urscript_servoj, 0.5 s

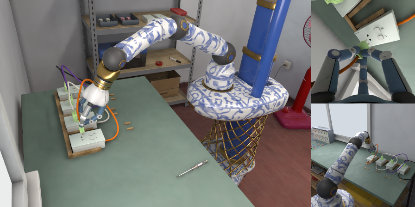R joints -5 56 31 51 -42 55 -81, 764 186 112, 47 0 -88, -40 89 -22, 8, tips 0 -16 146, 3 1 141, -14 9 146. Torso joints 429. Base. Camera 862 966 686, -36 -76 -54, -92 40 5
servoj([-0.0856, 0.9851, 0.5396, 0.8875, -0.7386, 0.9523, -1.4204])
rq_move(241)
set_thumb([0.000, -0.016, 0.146])
set_index([0.003, 0.001, 0.141])
set_middle([-0.014, 0.009, 0.146])
set_torso([0.429])
set_base([0.000, 0.000, 0.0000])

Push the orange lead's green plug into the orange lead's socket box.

servoj([-0.0924, 1.0046, 0.5413, 0.8603, -0.7478, 0.9575, -1.4727])
rq_move(255)
set_thumb([0.000, -0.003, 0.139])
set_index([0.001, 0.001, 0.140])
set_middle([-0.001, -0.007, 0.136])
set_base([0.000, 0.000, -0.0001])
